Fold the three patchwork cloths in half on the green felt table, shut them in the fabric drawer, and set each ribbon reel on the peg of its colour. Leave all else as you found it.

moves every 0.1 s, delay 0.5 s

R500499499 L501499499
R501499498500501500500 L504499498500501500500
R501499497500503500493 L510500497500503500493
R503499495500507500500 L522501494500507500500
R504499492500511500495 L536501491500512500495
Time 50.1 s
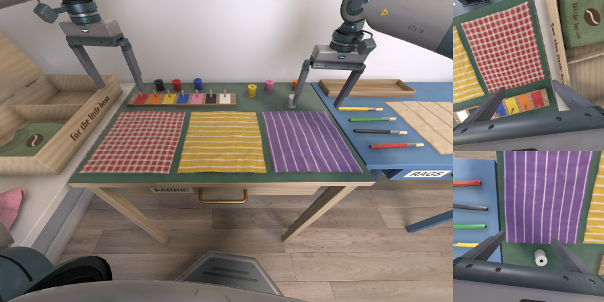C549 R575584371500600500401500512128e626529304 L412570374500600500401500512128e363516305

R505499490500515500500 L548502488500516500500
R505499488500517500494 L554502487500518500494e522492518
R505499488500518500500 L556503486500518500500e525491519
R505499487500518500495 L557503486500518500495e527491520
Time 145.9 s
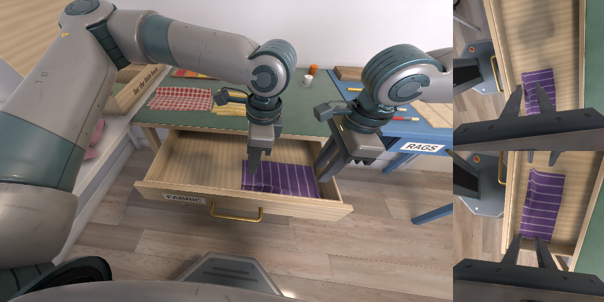C549 R562594311500600500512500599035e642521284 L515594317500600500512500599035e434524342

hold
hold
R499500499
hold
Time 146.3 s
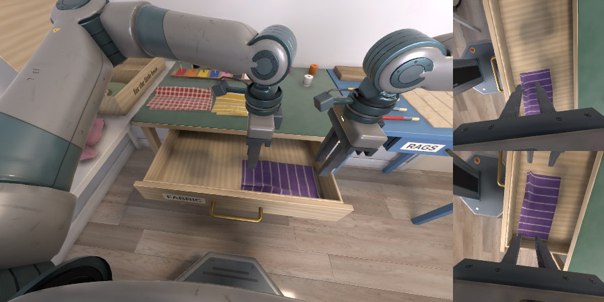C549 R562593311500600500512500599035e641521284 L515593317500600500512500599035e434523342

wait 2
R496492515 L496493515500500500503
R492486530500500500503 L492487530
R489484544 L489484545
R487486548e478494524 L487486549
R488489549e477495524 L488489549
R488489548e476495524 L488489548500500500503
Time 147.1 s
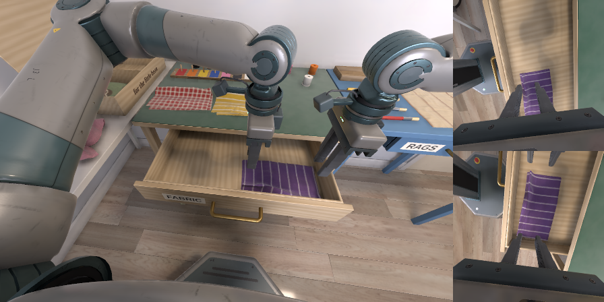C549 R562593311500600500512500599035e641521284 L515593317500600500512500599035e434523342

R488489548e476497524 L488490548
R488489548501500500504e475498524 L488489549
R488490549e474499524 L488490549
R488490549e472499524 L488490549501500500503
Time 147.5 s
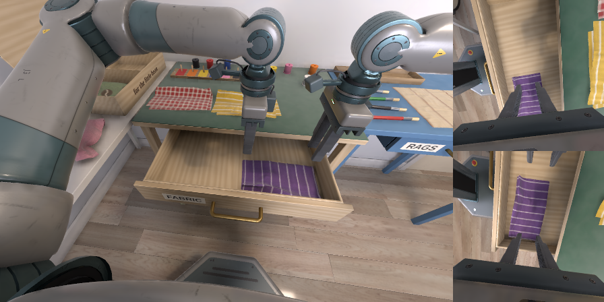C549 R558588328500600499512501599038e634519292 L512588334500600500512500599038e427524341

R488491550 L488491549
R488492550 L488492550e501501500
R488494550 L489495550e504502501
R489496549501500500504 L489497550e508503502
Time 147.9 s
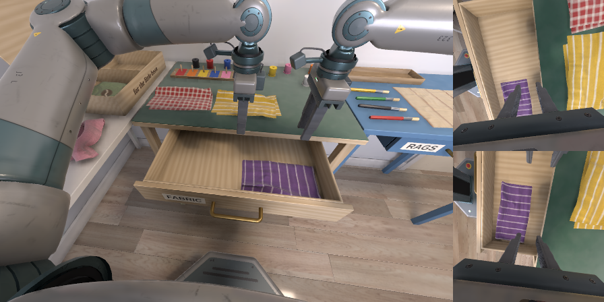C549 R554585344500600499512501599042e626518299 L508585350500600499512501599041e424525341

R489498549 L489499550e511506503
R489500550 L489500550501500500504e514506503
R489501550 L489500550
R489501549501500499503 L490500549
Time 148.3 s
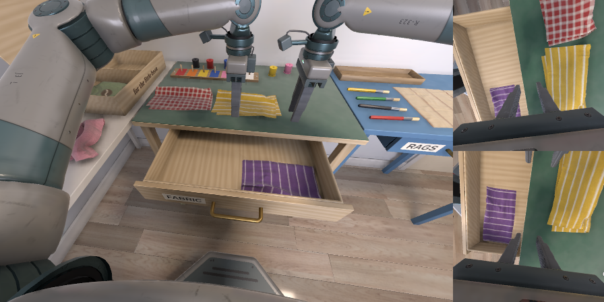C549 R551583359500600499512501599042e616518307 L505583365500600499512501599044e424525341

R489501548 L489500549
R488501548 L490501549
R489506545 L490506545
R491511539 L492511539502500500503
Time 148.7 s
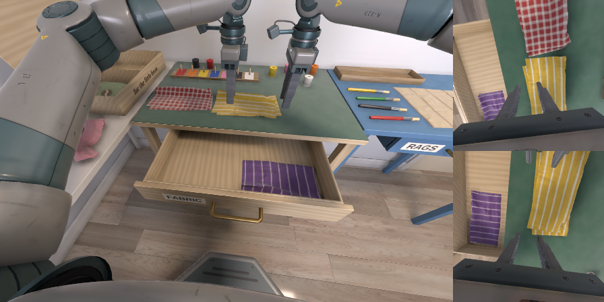C549 R547582376500600499512501599046e604520315 L501583382500600499512501599048e428527342

R494515525 L495515525
R497516512 L498515513
R499510503 L500511502
hold
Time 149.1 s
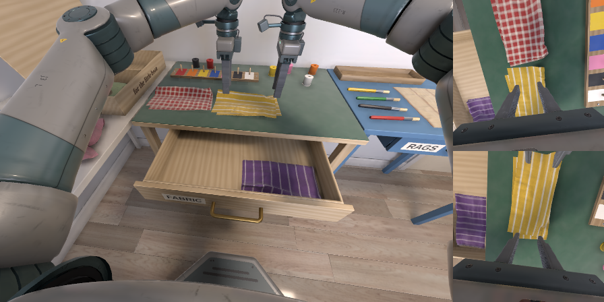C549 R543583393500600499512501599049e587523323 L497583399500600499512501599048e436529343

hold
L500499499
hold
hold
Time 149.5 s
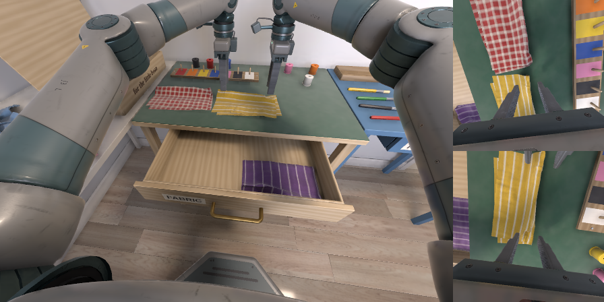C550 R541588401500600499512501599049e580527325 L496588408500600500512500599051e440532343

hold
R500499498
hold
hold
hold
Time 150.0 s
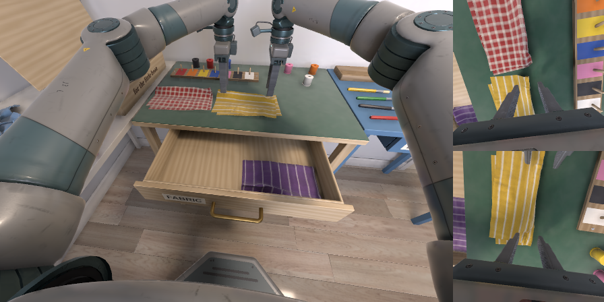C549 R541589401500600500512500599049e580527326 L496589408500600500512500599051e440533344

hold
hold
R501499498
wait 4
R500500499 L500501499
R500503499 L500503499
R500507498 L500507498e503504501
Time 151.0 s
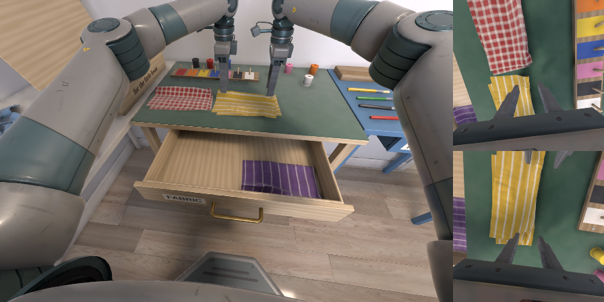C549 R541589401500600500512500599049e581527325 L496589408500600500512500599051e440533344

R500511498 L500510498e502505501
R500513498 L500513498e503506502
R500514498 L500514498
R500514498 L500515498
R500513497 L500514498
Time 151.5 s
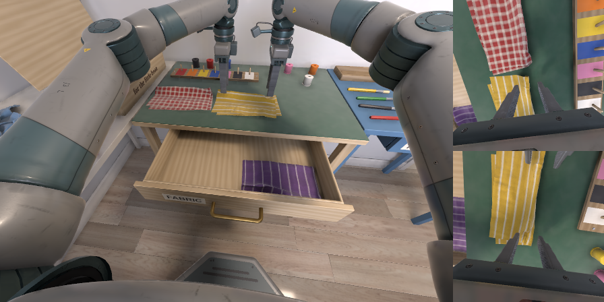C549 R541591401500600500512500599049e581528326 L496591408500600500512500599051e440533344

R500510498 L500511498
R500507498 L500507499
hold
hold
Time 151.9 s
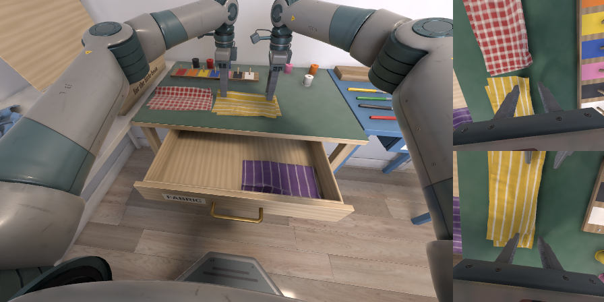C549 R542595401500600500512500599049e582530326 L496595408500600500512500599051e439535344

hold
R500500499
hold
hold
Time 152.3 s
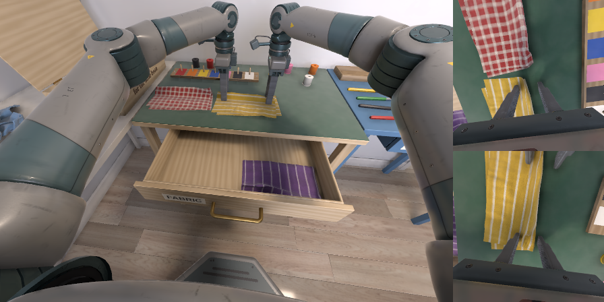C549 R542598401500600500512500599049e583532326 L496598408500600500512500599051e438537344

hold
R500500499500500500494 L500500499500500500492
hold
hold
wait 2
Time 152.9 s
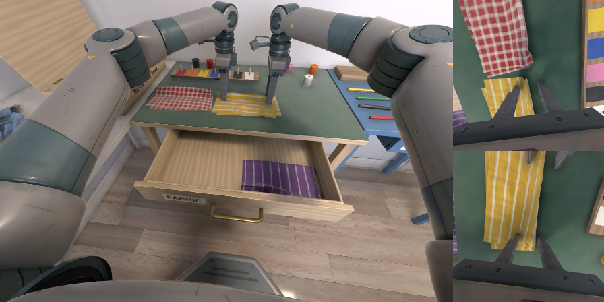C549 R542598401500600500512500599049e583532326 L496598408500600500512500599051e438537344

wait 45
R500500499501500500492 L500500499500500500493
hold
hold
hold
R500500499500500500493 L500500499501500500493
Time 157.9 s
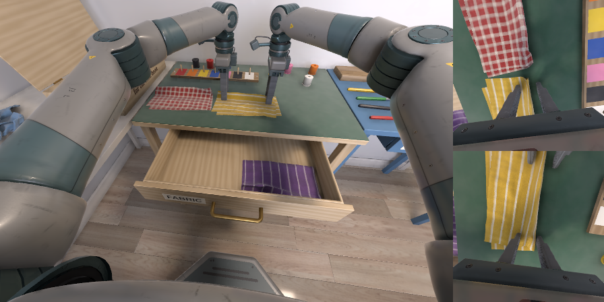C549 R542598401500600499512500599043e583532326 L496598408500600500512500599043e439537345

hold
hold
hold
R500500499500500500493 L500500499500500500493
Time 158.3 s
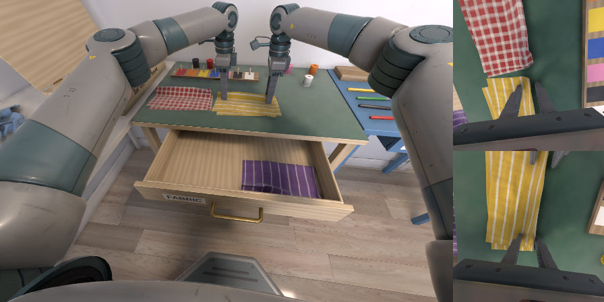C549 R542598401500600500512500599036e583532326 L496598408500600499512501599036e439537345

hold
R500500499501500500492 L500500499500500500492
hold
hold
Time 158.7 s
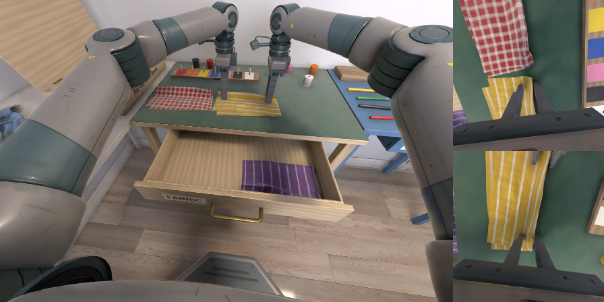C549 R542598401500600500512500599029e583532326 L496598408500600500512500599029e439537345

R500500499500500500500
hold
R500500499500500500493 L499500500501500500493
R500500499500500500493 L499500500501500500493
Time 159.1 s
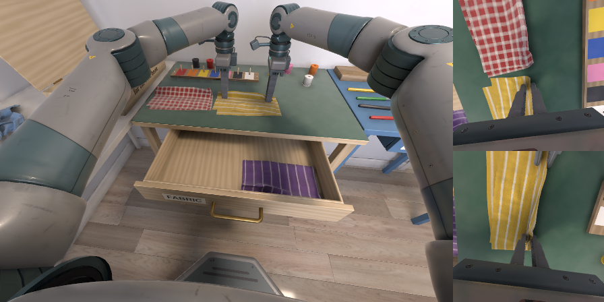C549 R542598401500600500512500599014e584532326 L496598408500600499512501599014e439537345

R500500499500500500495 L499500499501500500495
hold
hold
hold
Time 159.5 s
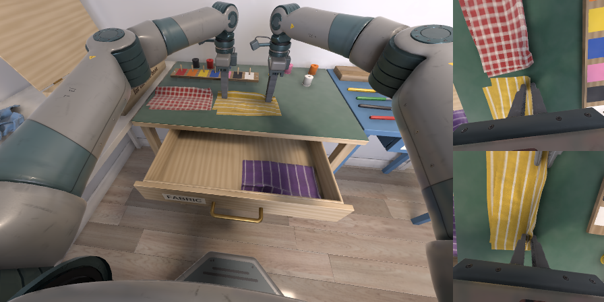C549 R542598401500600500512500599005e584532326 L496598408500600500512500599005e439537345

hold
hold
hold
hold
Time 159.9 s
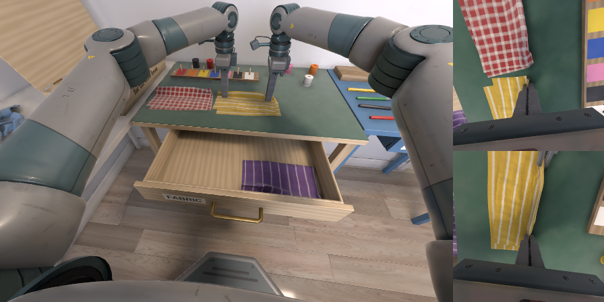C549 R542598401500600500512500599003e583532326 L496598408500600500512500599002e438537344

R500496498 L499496498
R500490497 L499491496
R500480494 L499480494
R500470492 L499470491
R500464490 L499463489
R501461489 L499462488
R500461488 L499461487e501480496
R500461486 L499461485499500500500e501478495
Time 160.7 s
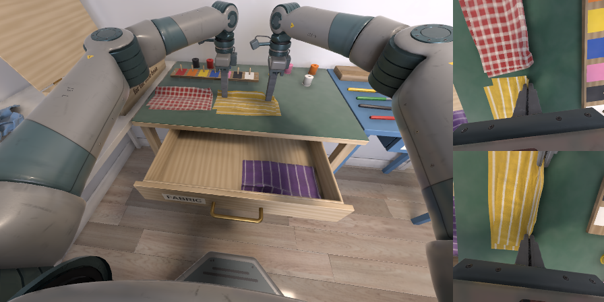C550 R541597400500600500512500599003e584530325 L496597407500600500512500599002e437536344

R499462484 L498462483
R499463481 L498463480
R498465478e506480491 L497465477
R498467475e508479490 L496467474
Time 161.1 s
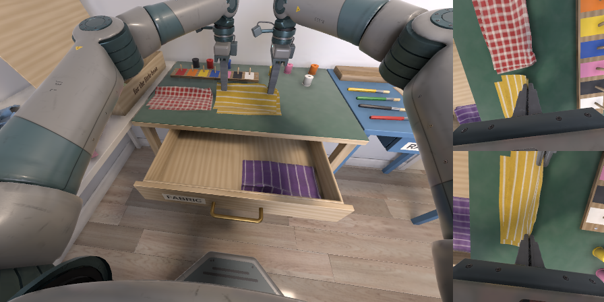C549 R542583397500600500512500599003e585524324 L496584403500600501512499599002e436529343

R496470471 L495470472
R494473469 L494474469
R492479466 L491479467
R490484465 L489483464e475485491
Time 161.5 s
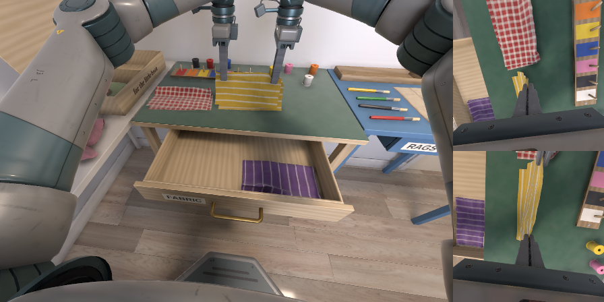C549 R541571392500600500512500599003e588516320 L495571398500600500512500599002e433522341

R487489463 L486488463e471481488
R485493462 L485493462e470484488
R483497462 L482497462e469492490
R481500464 L480500463e468498491
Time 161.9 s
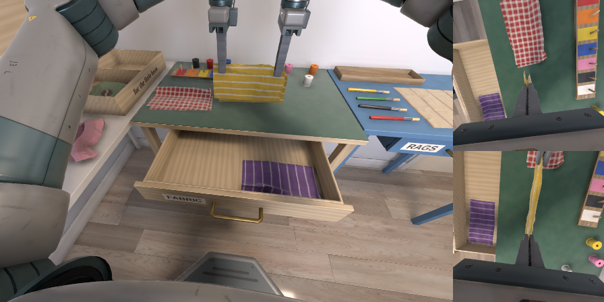C549 R540563383500600501512499599003e592510316 L494563389500600500512500599002e427517339

R478501466 L477501466
R475501469 L474502468
R471502472 L471502472
R468503475 L468503474
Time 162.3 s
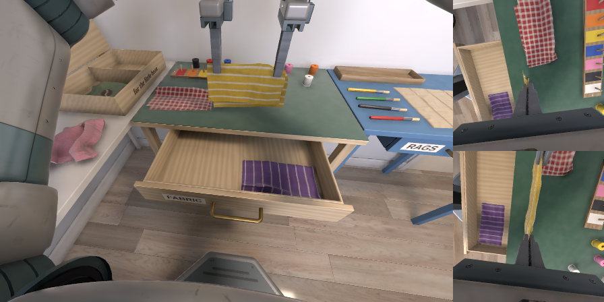C549 R535559370500600501512499599003e597506313 L489559376500600501512499599002e416511335

R466503477 L466503477
R465503479 L465504479
R465503480e477494505 L465503480
R466504480 L465504480e466505483
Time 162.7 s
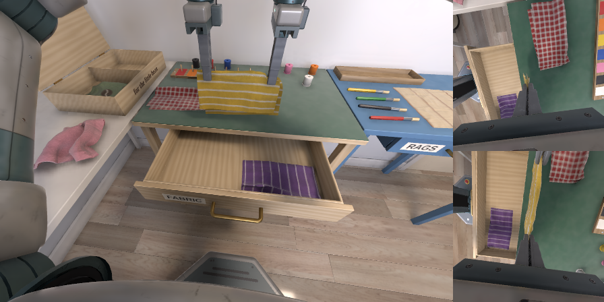C549 R527560359500600500512499599003e597504312 L480560365500600500512500599002e404512331

R467504481 L466503481
R469504482 L468503482
R475503485 L474502485
R482502489 L482502489
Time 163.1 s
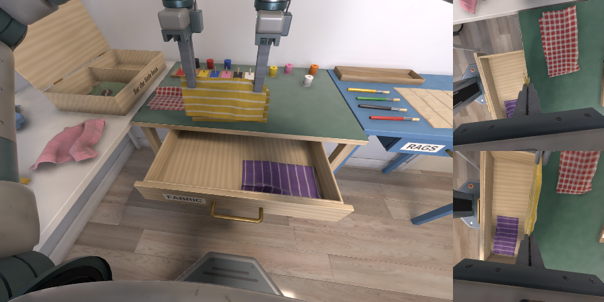C549 R517561353500600500512500599003e590503314 L470561359501600500512500599002e392514327

R491500493 L490500493
hold
hold
R501499499 L501499499
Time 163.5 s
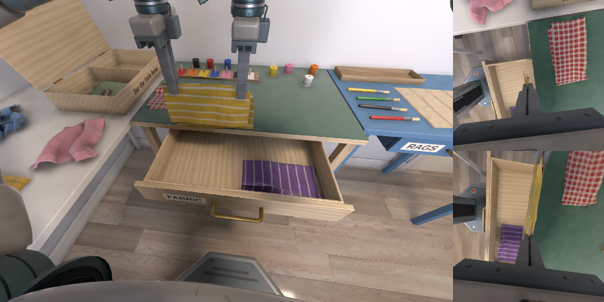C549 R504563347500600500512500599003e583500315 L458563352501600500512500599002e381515321

hold
hold
hold
hold
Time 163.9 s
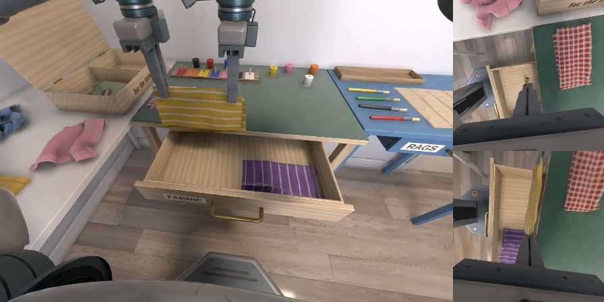C549 R502563345500600500512500599003e581500315 L455563351500600500512500599002e379516320

hold
hold
hold
hold
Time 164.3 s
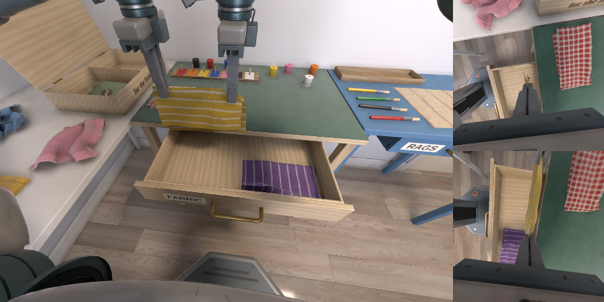C549 R502563345500600500512500599003e581500315 L455563351500600500512500599002e379516320

hold
R500500495 L500500495
R500502491 L499502491
R499504482 L498504482
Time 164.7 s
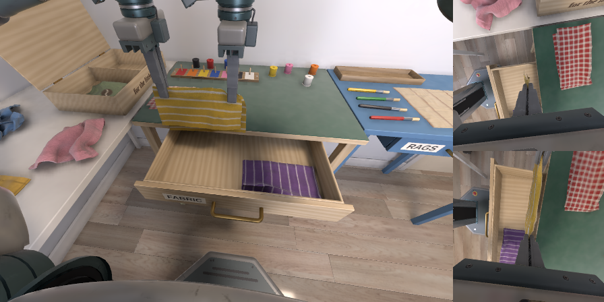C549 R502563345500600500512500599003e581500315 L455563351500600500512500599002e379516320

R498507474 L498507475
R498508468 L497508469
R498510466 L497509466
R498510466 L497510465e488501491
R498510465 L497510465
R497510465e500495497 L497510465
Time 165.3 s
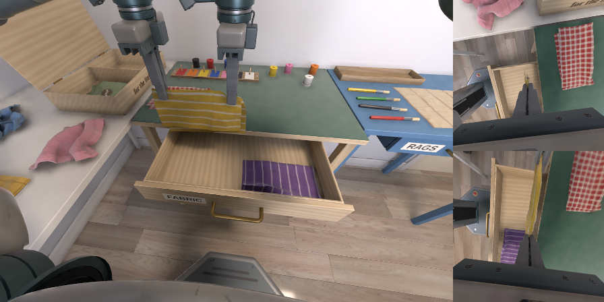C549 R501564342500600500512500599003e582500315 L455564347500600500512500599002e377517318

R497510465 L497510465
R497512466 L497512466
R498515468 L497515468
R498520473 L498520472
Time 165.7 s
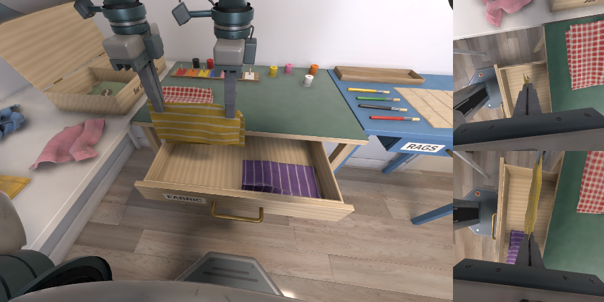C549 R500568330500600501512499599003e584499314 L454568335500600500512500599002e373517315

R499525478 L498525477
R499529483 L499528483
R499529487 L499529488
R500524492 L500524492
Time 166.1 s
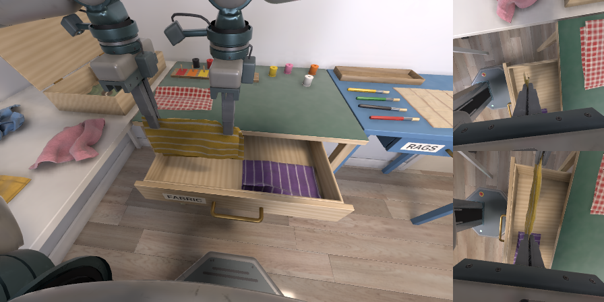C549 R499572320500600501512499599003e583497313 L453572325500600500512500599002e370518313

R500517495 L500517495
R501512498 L500511498e499505501
R501509501 L501508501e499503501
R502510505 L501510505
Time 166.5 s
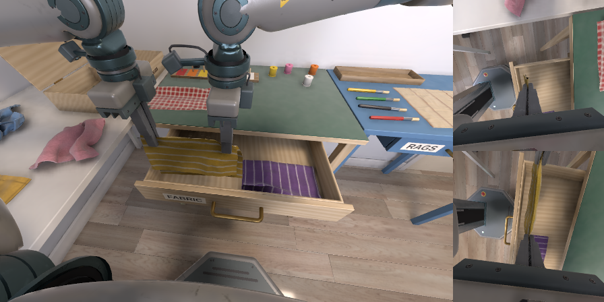C549 R498580313500600500512500599003e582500315 L452580318500600500512500599002e368522313

R502513508 L502514508
R503517511e500511505 L502517511
R503519513 L502518513
R503518514 L502518514
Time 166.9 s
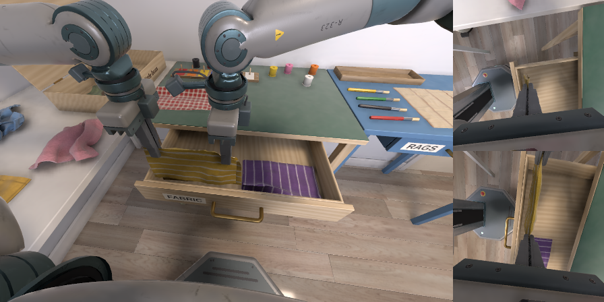C549 R498587311500600500512500599003e581503317 L452587317500600500512500599002e367525313

R503518514 L502518514
R503517515 L503517515
R503517515 L503517516
R503517516 L503516516
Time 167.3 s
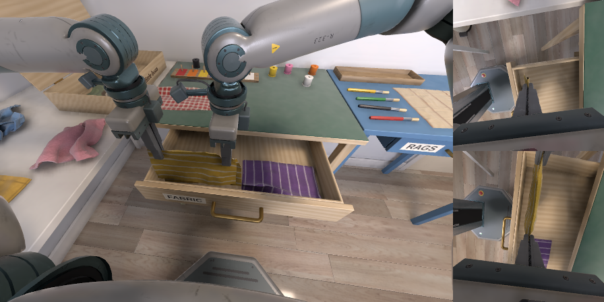C549 R498593315500600500512500599003e581506318 L452593321500600499512501599002e368528315

R503517516 L502517515
R503517516 L502516515
R503516516 L502516516
R503517515 L502516516
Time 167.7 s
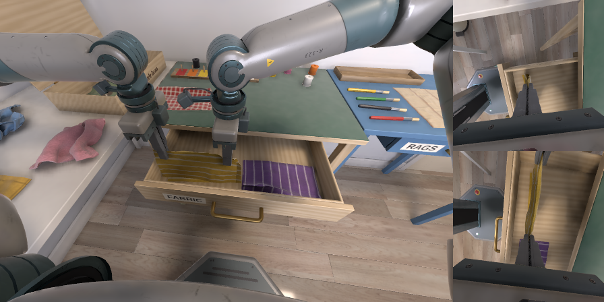C549 R499598319500600500512500599003e581511321 L453598325500600499512501599002e369532317

R503516516 L502517516e504508505
R503517515 L502517516
R503516516 L503516516
R503516516 L503516516
